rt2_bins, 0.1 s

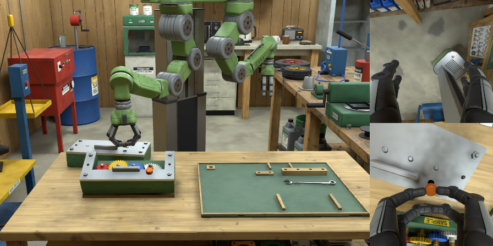R 180 -543 954, 0 0 -100, 49 87 0, 15, tips 17 -16 131, 18 16 131, -18 5 126, -18 -6 126. L 70 467 979, 0 0 -100, 66 -76 0, 126, tips 18 74 147, 18 -74 147, -18 -74 147, -18 74 147. Base. Camera 1360 -1325 1498, -70 64 -31, 68 74 0

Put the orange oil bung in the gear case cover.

0 128 128 123 128 128 128 254 128 128 128 128 128 128 128 128 128 128 128 128 128 128 128 128 128 128 0 128 128 128 128 128 128 128 128 128 128 128 128 128 128 128
